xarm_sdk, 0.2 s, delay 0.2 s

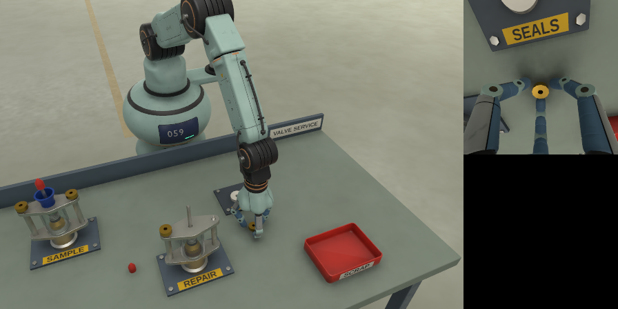R 553 71 815, 1 0 -100, 68 73 0, 36, tips 0 -28 146, 22 13 146, -22 13 146. Base. Camera 1126 -243 1566, -73 31 -61, 40 92 0
arm.set_servo_cartesian([553.4, 70.6, 814.9, 179.8, 0.3, 136.9])
arm.set_gripper_position(216)
arm.move_thumb(0.0, -27.6, 146.4)
arm.move_index(22.1, 12.6, 146.2)
arm.move_middle(-21.7, 12.5, 146.4)
base.move(0.0, 0.0, 0.0)

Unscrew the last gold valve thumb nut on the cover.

arm.set_servo_cartesian([553.4, 70.6, 835.0, 179.8, 0.3, 135.4])
arm.set_gripper_position(228)
arm.move_thumb(0.0, -27.4, 146.6)
arm.move_index(23.1, 13.6, 146.1)
arm.move_middle(-23.4, 13.5, 145.7)
